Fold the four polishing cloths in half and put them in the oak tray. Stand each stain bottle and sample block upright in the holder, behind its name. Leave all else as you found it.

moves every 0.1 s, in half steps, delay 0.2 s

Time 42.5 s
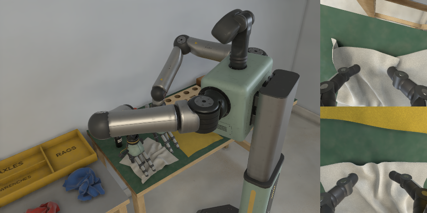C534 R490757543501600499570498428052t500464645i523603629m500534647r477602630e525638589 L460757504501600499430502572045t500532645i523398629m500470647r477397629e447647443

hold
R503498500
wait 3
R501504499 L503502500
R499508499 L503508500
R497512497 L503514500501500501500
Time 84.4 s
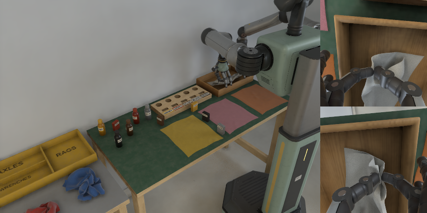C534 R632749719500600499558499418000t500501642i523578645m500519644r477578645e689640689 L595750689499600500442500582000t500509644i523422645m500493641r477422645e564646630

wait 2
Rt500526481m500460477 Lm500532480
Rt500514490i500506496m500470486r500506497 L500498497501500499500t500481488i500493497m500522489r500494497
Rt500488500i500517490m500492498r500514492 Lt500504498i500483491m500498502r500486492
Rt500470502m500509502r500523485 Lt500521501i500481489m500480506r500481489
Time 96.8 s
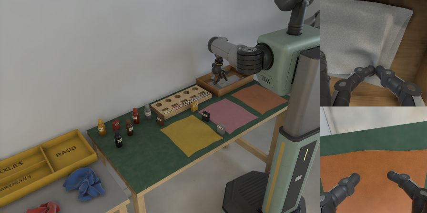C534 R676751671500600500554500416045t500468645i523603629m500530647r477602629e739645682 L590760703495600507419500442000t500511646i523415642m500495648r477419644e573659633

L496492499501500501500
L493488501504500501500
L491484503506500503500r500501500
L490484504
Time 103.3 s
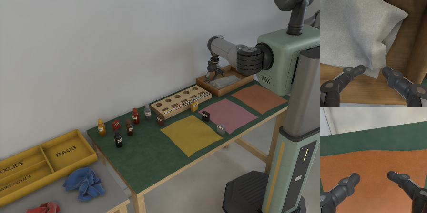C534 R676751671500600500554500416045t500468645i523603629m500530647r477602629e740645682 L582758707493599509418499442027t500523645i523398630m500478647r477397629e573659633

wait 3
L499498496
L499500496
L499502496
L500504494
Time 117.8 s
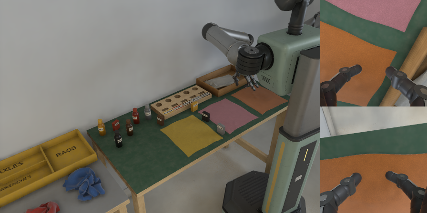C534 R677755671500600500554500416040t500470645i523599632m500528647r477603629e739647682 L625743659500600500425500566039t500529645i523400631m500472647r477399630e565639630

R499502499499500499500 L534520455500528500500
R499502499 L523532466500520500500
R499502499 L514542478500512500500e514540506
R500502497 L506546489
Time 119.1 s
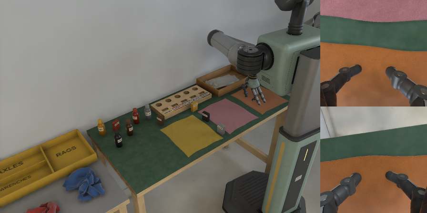C534 R677757671500600499554499416040t500470645i523599632m500528647r477603629e739648682 L636758645500600499447501585039t500529645i523400631m500472647r477399630e573650633

hold
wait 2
R499502499 L500502497
R499506499 L499506496
R500512497 L499512496
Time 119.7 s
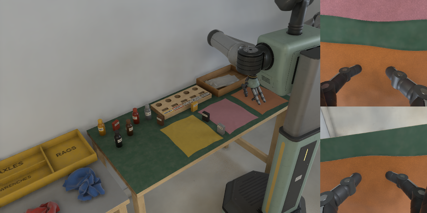C534 R677757672500600499554499416040t500470645i523599632m500528647r477603629e739648682 L636758646500600499447501585039t500529645i523400631m500472647r477399630e572650633

R500518497 L499518496
R499522499 L500520494
R499522499503502500500 L500522494
R499518496 L499520496
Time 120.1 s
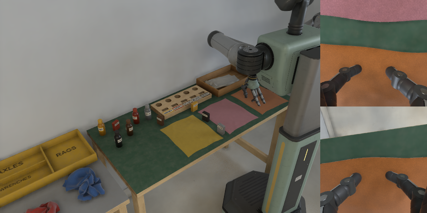C534 R677759672500600499554499416040t500470645i523599632m500528647r477603629e738650683 L636760645500600499447501585039t500529645i523400631m500472647r477399630e573652633

R500512497 L500514497
R500508497 L500508497
hold
R500504497 L500504497
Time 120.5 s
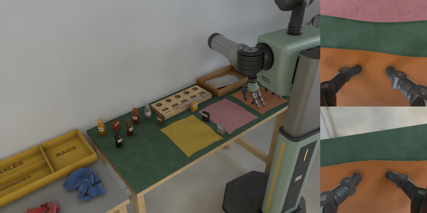C534 R677763672500600500553500415040t500471645i523599632m500528646r477603629e737652683 L636764645500600499447501585039t500530645i523400631m500473646r477399630e573654633

R500502497t500500499 L500502497m500499501
hold
hold
L500500497
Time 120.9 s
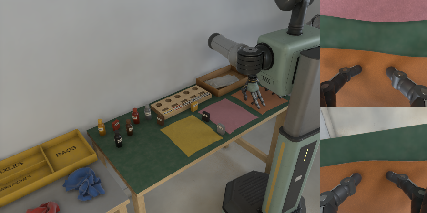C534 R677763672500600501553500415040t500470645i523599632m500528646r477603629e737652683 L636764645500600499447501585040t500530645i523400631m500473646r477399630e573655633

R500500497
Lm500498501
Rt500500501m500501501 Lm500498502
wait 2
Rt500501500 Lm500497501
Rt500503500i500503497m500498500 L499502499t500497500i500498498m500502500r500499499
R500500497499500499500t500505500m500495500 Lt500495500m500506500
Rt500505500 L499502499499500499500t500495500
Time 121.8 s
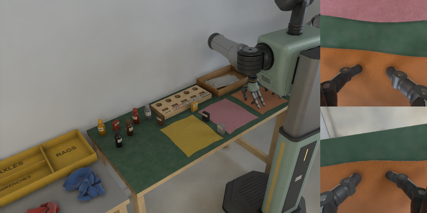C534 R677763672500600500553500415040t500470645i523599632m500528647r477603629e737652683 L636764645500600499447501585039t500530645i523400631m500473647r477399630e573654633

R500502497t500506500m500495500 Lt500495500
Rt500506500i500504496m500495500 Lt500495500m500501500
Rt500501500m500495500 L499500499t500495500
Rm500495500 Lt500495500
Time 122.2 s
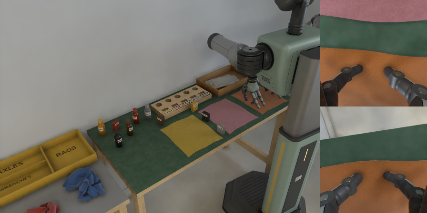C534 R676763672500600500553500415033t500473645i523598633m500523647r477603629e737652683 L636764645501600498447502585033t500525645i523400632m500474647r477400631e573655633

Rm500495500 L499502499t500495500
Rm500494500 Lt500495500
R501502496 Lt500494499
Rm500493499 Lt500497499
R500500497t500505499m500494498r500499501 Lt500489496i500498498m500518494r500499499
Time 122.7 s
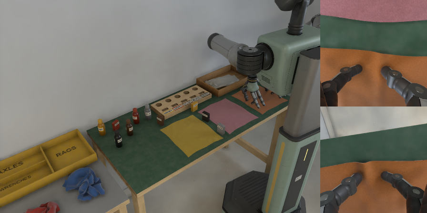C534 R677763672501600500553500415030t500472646i523598633m500519647r477603629e737652683 L636764645501600499447502585030t500521645i523400632m500473647r477400631e573655633

Rt500519494i500502498m500475488r500496503 Lt500478490i500501501m500536484r500502501
R500502497t500531487i500499501m500462476r500494505 L500500497t500469482i500504503m500547471r500505504
Rt500533483i500496503m500460471r500494505 Lt500473484i500506505m500535477r500506505
Rt500526486i500495504m500472480r500494505 L500500497t500475486i500506505m500530481r500505503
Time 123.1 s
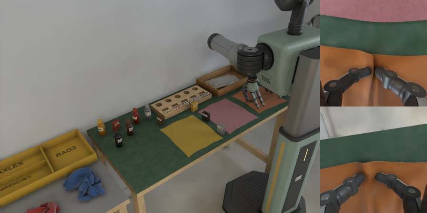C534 R677764672501600500553499415005t500481643i523597634m500503641r477601631e737652683 L636765645501600498447502585000t500509641i523402633m500494640r477403634e573655633

R500500497i500495504r500494505 Li500507505r500503502
Ri500495504r500493505 Li500505503m500531480r500503502
Rt500524487m500470477r500493504 Lt500475485m500532479r500506504
Rr500494504 Lt500474484i500499499r500505503
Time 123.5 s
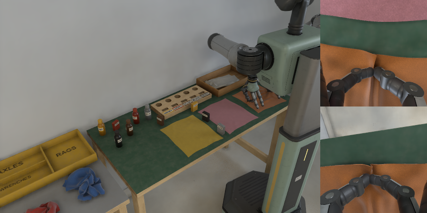C534 R677764672501600500553499415000t500488641i523592638m500498640r477594636e737652683 L636764645501600499447502585000t500508642i523410640m500494641r477409639e573655633

R501502499r500493504 Lm500532478r500503502
R500502497r500493504 Lm500533478r500502501
Rt500525486r500495502 Lr500502501
Rr500496502 Lt500473483r500501500
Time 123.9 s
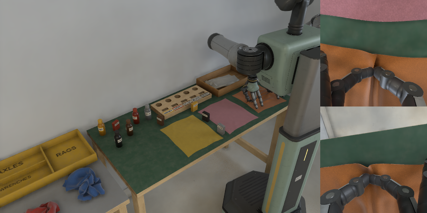C534 R677764672501600500553499415000t500487642i523588641m500498640r477586642e737652683 L636764645501600498447502585000t500508642i523415643m500494641r477414642e573655633

R499500499r500497501 Lm500533477r500501501
Rr500496502 Lr500502501
Rm500469476 Lr500502501
Rt500525486 Lr500499499
Lr500500499
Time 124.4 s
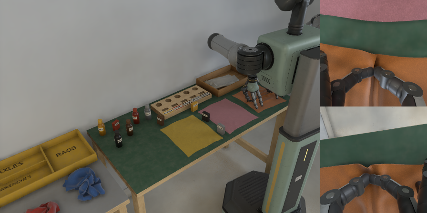C534 R677764672501600500553499415000t500487642i523587641m500498640r477579645e737652683 L636764645501600498447502585000t500508643i523416643m500494641r477417643e573655633

R500498497 L499502496r500501500
R500494497 L499498496r500503501
R499490499 L497492497r500505502
R499482499 L499486499
R499476499500498500500t500526485 L500480497503498500500m500532477
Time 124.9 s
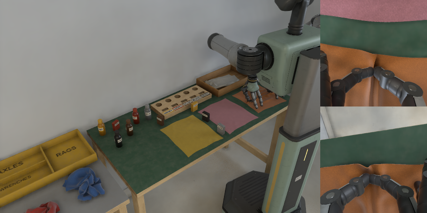C534 R677764672501600500553499415000t500487642i523587641m500498640r477578645e737652683 L636764645501600498447502585000t500508642i523416643m500494642r477418643e573654633

R499470499t500494503i500508494m500510506r500513493 L499472496t500476484
R499478499t500498503i500515488m500506506r500525484 L499478496i500496497m500533476
R499490496t500500502 Lt500506504i500482486m500493505r500475484
Rt500502501 Lt500502504m500496505
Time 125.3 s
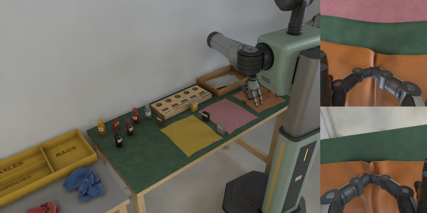C534 R677759672501600500554499416000t500486643i523588641m500498641r477580644e738650683 L636760645501600500446501584000t500505641i523416643m500495642r477422645e572652633

Rt500504501 Lm500498504
Rt500503500i500503498m500505500 Lt500502501i500489490m500498501
Rt500499500i500503497m500509500 L499498499t500508500m500495500
Rt500494500i500504496m500512500 Lt500511500m500492500
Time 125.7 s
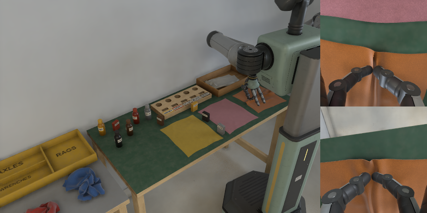C534 R677758672501600499554499416000t500486645i523599633m500504646r477602630e738649683 L636759645501600500446501584000t500508645i523404635m500491647r477399631e572651633

R499496499t500490500i500503497m500513500 L497498500t500513500i500496496m500489500
Rt500488500m500513500 L497498500t500513500i500496496m500488500
R499496499t500488500m500512500 L499498501t500513500m500488500
R499496499t500489500m500511500 L499496501t500510500i500496496m500491500
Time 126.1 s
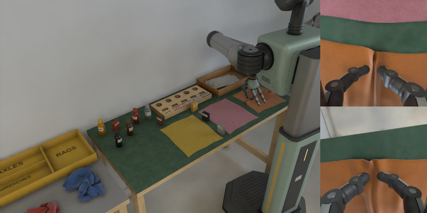C534 R677758672501600499554499416014t500483645i523602629m500515646r477602630e738649683 L635759645501600500446501584015t500517645i523401632m500484647r477397629e571651633

Rt500492500 L497496500497502500500m500494500
R499498499 L497498500
L499500499500500500500
L500500497i500496496
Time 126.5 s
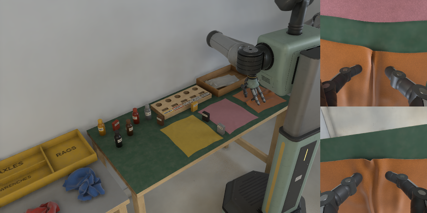C534 R677757672501600499554499416040t500471645i523602629m500528646r477602630e738649683 L635758646501600499447502585039t500529645i523401633m500472647r477397629e571651633

hold
hold
Li500496496
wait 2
R497500497 Li500496496
R497504497 L499504499
R500510497 L499510499
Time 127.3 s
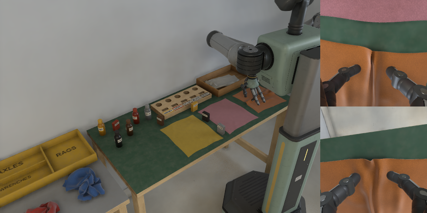C534 R677757672501600499554499416044t500469645i523602629m500530646r477602630e738649683 L635759646501600498447502585042t500530645i523402633m500471647r477397629e571651633

R500516497 L500516497
R500520497499502501500 L500520497i500496496
R499520496 L500520497
R500518497 L499516499
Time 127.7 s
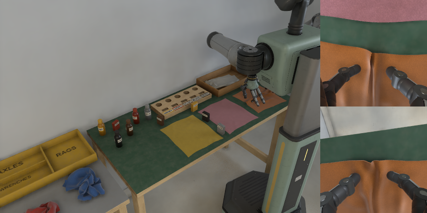C534 R676760672501600499554499416044t500469645i523602629m500530646r477602630e737650683 L635761646501600498447502585042t500530645i523402633m500471647r477397629e572652633

R500514497 L500512497i500493494
R500508497 L499510496
L499508496t500501500i500496496
R500504497 L499504499i500499499
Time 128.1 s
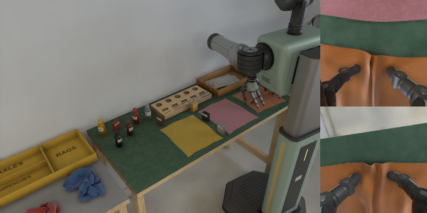C534 R676764672500600499553499415043t500469645i523602629m500530646r477602630e737652683 L635764646501600499447501584041t500530645i523400632m500471647r477397629e573655633

Rm500500501
R500502497 L499502499t500501500i500497497
R500502497t500499501m500500501 Li500497497
hold
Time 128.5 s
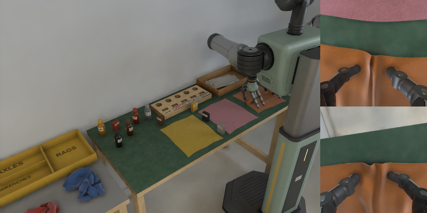C534 R676764672500600499553500415043t500469645i523602629m500530646r477602630e737653683 L635764646501600499447501585041t500530645i523399631m500471646r477397629e573655633

Rt500499501m500501501
R500502497
Rt500498500
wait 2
Rt500502500m500497500 Lt500499500i500498498m500502500
Rt500505500m500495500 Lt500496500m500505500
Rm500494500 L497502497500500500500
R499500499
Rt500505500m500499500 Lt500495500m500505500
R499502499t500505500
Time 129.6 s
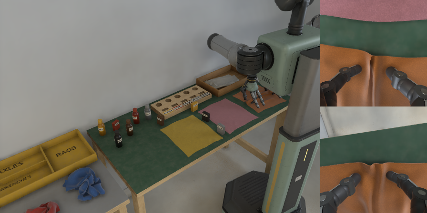C534 R676763672500600499553499415041t500470645i523602629m500528647r477602630e737652683 L635764646501600499447501585039t500530645i523400631m500473647r477397629e573655633

Rt500505500
Rt500505500 Lt500495500m500506500
Rt500506500 L500502497t500499500
Rt500509497i500499501m500486496 Lt500497499m500506498
Rt500522492i500495504m500466487r500497503 L499502499t500483494i500500499m500526490r500504503
Rt500533484i500494505m500453474r500494505 Lt500471488i500503502m500541479r500506505
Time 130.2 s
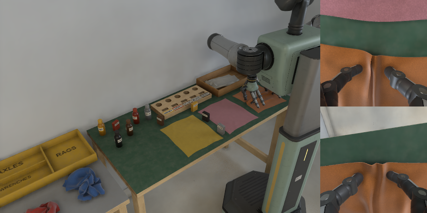C534 R676763672500600499553499415038t500474646i523602629m500529647r477602630e737652683 L635764646501600499447502585036t500527645i523400632m500474647r477397629e573655633

Rt500531484i500494505m500461476r500492506 Lt500467484i500505504m500542473r500506505
Rt500525487i500494505m500473483r500494505 Lt500474487i500505504m500528482r500506505
R500502497i500494505r500494505 L499500496i500504503r500506505
Ri500493505m500472483r500493505 L497502497t500475487m500528482r500507505
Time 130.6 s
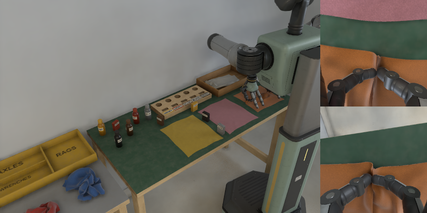C534 R676764672500600499553499415000t500489641i523597634m500504638r477596635e737653683 L635765646501600499447502585000t500514641i523407637m500497638r477403634e573655633

R500502497t500526486i500493504m500471481r500495504 L499504499t500474486i500502501m500529481r500507504
Ri500493504r500497502 Li500502501r500506504
Rt500527485i500493504m500470480r500497502 Lm500530480r500507504
Rt500527484i500493504m500470479 Li500504502r500507504
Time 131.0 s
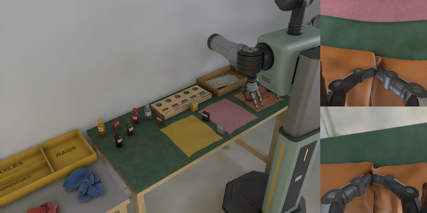C534 R676763672500600499553499415000t500489642i523588640m500503640r477590640e737653683 L635765646501600499447501584000t500513642i523411640m500497640r477411640e573655633

Ri500494503m500469479 Lt500473485i500505503r500505502
R500502497 Li500505503r500504502
Ri500497501m500469478 Li500504502m500530479r500503501
Rt500528484i500497501 L499502496m500531479r500504502
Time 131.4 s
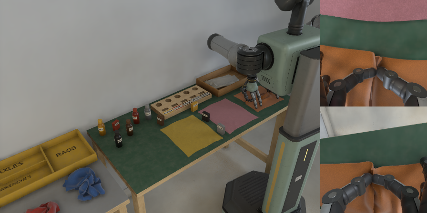C534 R676763672500600499553499415000t500489642i523581644m500503640r477587641e737653683 L635765646501600499447501584000t500513642i523415642m500497640r477418643e573655633

Li500502501
R501502496 L499502499i500502501
R501502496t500528483m500468477 Lt500472484i500503501m500531478
Li500502501
Li500502501
